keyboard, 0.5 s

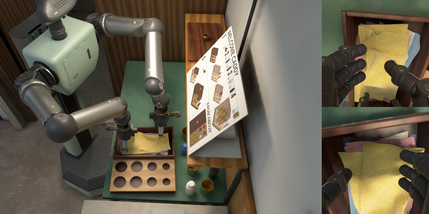R -170 1200 729, 0 100 7, 6 -7 100, 68, tips 0 -44 145, 23 42 147, 0 42 147, -23 42 147. L -3 1138 758, -1 100 0, 0 0 -100, 26, tips 0 22 145, 23 -21 147, 0 -21 147, -23 -21 146. Base. Camera 2065, 0 78 62, 100 0 0

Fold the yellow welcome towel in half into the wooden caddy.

R> f13 s1
